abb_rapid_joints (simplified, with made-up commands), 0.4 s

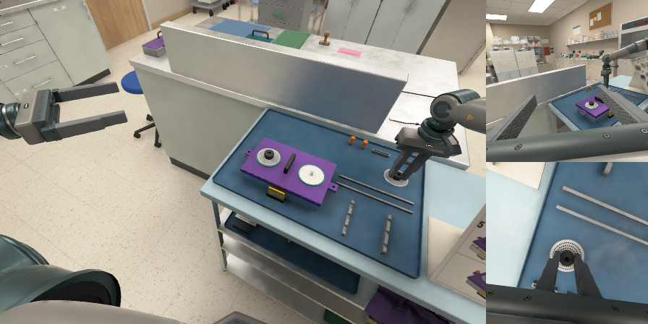R joints 90 36 -109 74 -85 72 -146, 714 -302 24, 0 -1 -100, -4 100 -1, 28. L joints -25 48 53 124 122 -58 139, 448 437 306, 72 -69 -7, -69 -72 4, 128. Torso joints 758. Base. Camera 128 26 600, 62 21 -76, 32 -95 0
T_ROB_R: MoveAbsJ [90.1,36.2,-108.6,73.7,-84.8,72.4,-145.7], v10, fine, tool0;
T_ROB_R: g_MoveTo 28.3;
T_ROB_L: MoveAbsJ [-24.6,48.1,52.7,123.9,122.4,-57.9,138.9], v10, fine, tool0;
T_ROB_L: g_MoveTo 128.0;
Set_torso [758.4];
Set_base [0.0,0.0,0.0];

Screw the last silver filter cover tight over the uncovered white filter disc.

T_ROB_R: MoveAbsJ [93.5,36.1,-109.5,78.7,-83.7,73.4,-146.4], v80, fine, tool0;
T_ROB_R: g_MoveTo 0.0;
T_ROB_L: MoveAbsJ [-24.4,48.1,52.8,123.9,122.3,-58.1,139.0], v10, fine, tool0;
